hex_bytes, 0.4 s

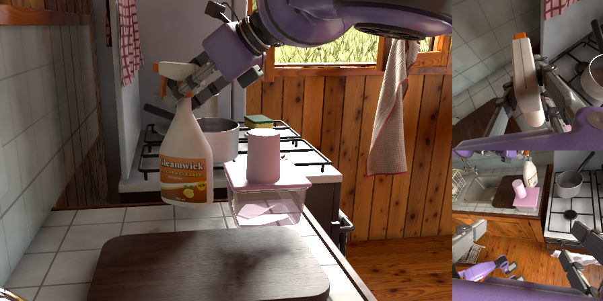R 391 -16 973, -67 64 -38, -17 36 92, 128. L -84 121 771, -74 59 32, 36 -6 93, 29. Camera 341, 0 28 96, 100 0 0

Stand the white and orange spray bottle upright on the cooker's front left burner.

80080080080080080000185F80C7BE800800800FFF
